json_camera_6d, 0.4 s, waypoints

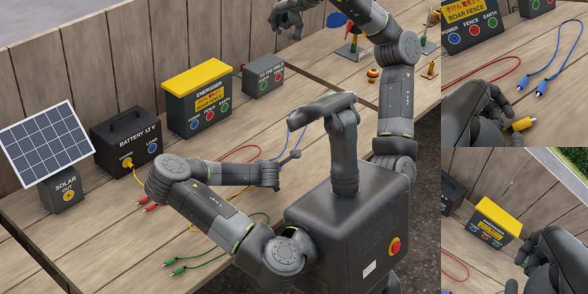R 174 -297 1627, 0 78 62, -69 -45 56, 10, tips 18 29 107, 18 65 108, 6 43 74, -10 40 66, -22 39 59. L 154 109 1817, 34 55 76, 46 61 -65, 11, tips 17 -29 106, 17 -65 108, 7 -43 74, -10 -40 66, -21 -39 60. Base. Camera 1236, 0 -78 -63
{"right": {"position": [0.174, -0.297, 1.627], "rotation": [-0.720, 0.432, -0.543, -0.694, -0.449, 0.563], "gripper": 0.010, "thumb": [0.018, 0.029, 0.107], "index": [0.018, 0.065, 0.108], "middle": [0.006, 0.043, 0.074], "ring": [-0.010, 0.040, 0.066], "little": [-0.022, 0.039, 0.059]}, "left": {"position": [0.154, 0.109, 1.817], "rotation": [0.818, -0.573, 0.045, 0.460, 0.606, -0.649], "gripper": 0.011, "thumb": [0.017, -0.029, 0.106], "index": [0.017, -0.065, 0.108], "middle": [0.007, -0.043, 0.074], "ring": [-0.010, -0.040, 0.066], "little": [-0.021, -0.039, 0.060]}, "base": [0.000, 0.000, 0.000]}

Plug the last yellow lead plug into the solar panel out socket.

{"right": {"position": [0.174, -0.297, 1.626], "rotation": [-0.720, 0.432, -0.543, -0.694, -0.450, 0.562], "gripper": 0.010, "thumb": [0.018, 0.029, 0.107], "index": [0.017, 0.066, 0.108], "middle": [0.006, 0.044, 0.075], "ring": [-0.010, 0.041, 0.066], "little": [-0.021, 0.039, 0.059]}, "left": {"position": [0.156, 0.122, 1.836], "rotation": [0.814, -0.579, 0.054, 0.470, 0.602, -0.645], "gripper": 0.011, "thumb": [0.017, -0.029, 0.106], "index": [0.017, -0.065, 0.108], "middle": [0.007, -0.044, 0.074], "ring": [-0.010, -0.041, 0.065], "little": [-0.022, -0.040, 0.059]}, "base": [0.000, 0.000, 0.000]}
